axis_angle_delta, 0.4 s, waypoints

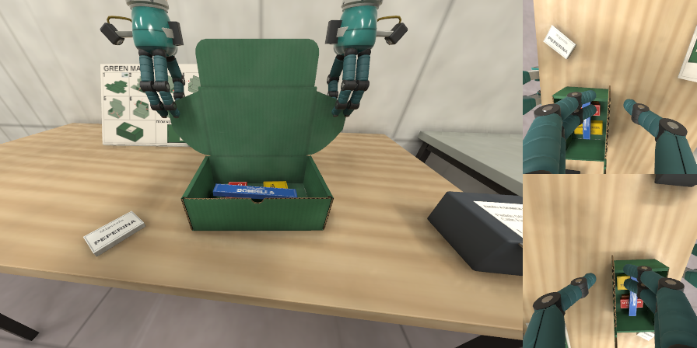R 579 -158 198, 0 1 -100, -100 -2 0, 38, tips 0 -28 146, 12 27 147, -12 27 147. L 574 179 197, -1 0 -100, 100 1 -1, 38, tips 0 28 145, 12 -27 146, -12 -27 147. Base. Head 0 33. Camera 197 0 275, 84 0 -55, 0 -100 0

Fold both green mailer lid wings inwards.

right position: 0.0 0.0 0.0; rotation: -0.15 0.58 -0.80 0.5; gripper: 2.1; thumb: 0.0 0.9 0.0; index: 0.0 -1.0 0.0; middle: 0.0 -0.8 0.0
left position: 0.0 0.0 0.0; rotation: 0.97 -0.23 -0.10 0.5; gripper: 2.3; thumb: 0.0 -0.9 0.0; index: 0.0 0.7 0.0; middle: 0.0 0.8 0.0
base: 0.0 0.0 0.0
